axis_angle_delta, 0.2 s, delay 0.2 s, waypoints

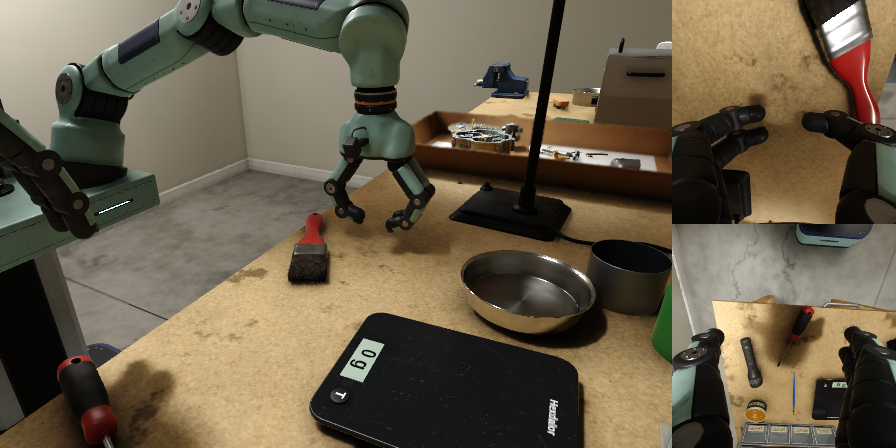R 675 -308 181, 0 0 -100, 0 100 0, 152, tips 0 -92 177, 15 90 178, -15 90 178. L 791 179 33, 3 1 -100, -100 -5 -3, 41, tips 0 33 159, 15 -31 160, -15 -31 160. Camera 1066 -420 337, -46 78 -42, 87 50 -2

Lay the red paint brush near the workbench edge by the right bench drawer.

right position: 0.0 0.0 0.0
left position: -7.3 -1.9 0.0; rotation: -0.01 0.00 1.00 20.5; gripper: 4.4; thumb: 0.0 0.1 0.0; index: 0.0 -0.2 0.1; middle: 0.0 -0.2 0.1
